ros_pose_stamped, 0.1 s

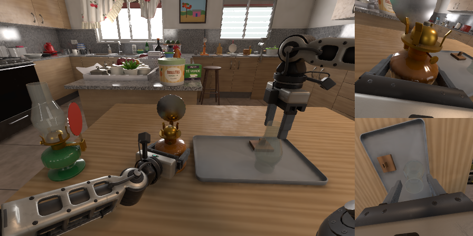R 268 -534 951, 0 0 -100, -78 63 0, 65. L 479 -320 855, 47 -87 -17, -88 -47 -1, 99. Base. Head -38 25. Camera 113 -57 1177, 71 -56 -42, -62 -79 0
right_pose: {position: {x: 0.2681, y: -0.5344, z: 0.9508}, orientation: {x: 0.430, y: -0.903, z: -0.001, w: 0.001}}
right_gripper: {position: 0.0650}
left_pose: {position: {x: 0.4790, y: -0.3203, z: 0.8549}, orientation: {x: 0.655, y: -0.394, z: 0.555, w: 0.330}}
left_gripper: {position: 0.0990}
base: {forward: 0.0000, left: 0.0000, turn_left: 0.000}
head: {pan: -0.665, tilt: 0.437}

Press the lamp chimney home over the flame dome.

right_pose: {position: {x: 0.2680, y: -0.5344, z: 0.9511}, orientation: {x: 0.430, y: -0.903, z: -0.001, w: 0.001}}
right_gripper: {position: 0.0280}
left_pose: {position: {x: 0.4790, y: -0.3204, z: 0.8548}, orientation: {x: 0.656, y: -0.394, z: 0.554, w: 0.329}}
left_gripper: {position: 0.0900}
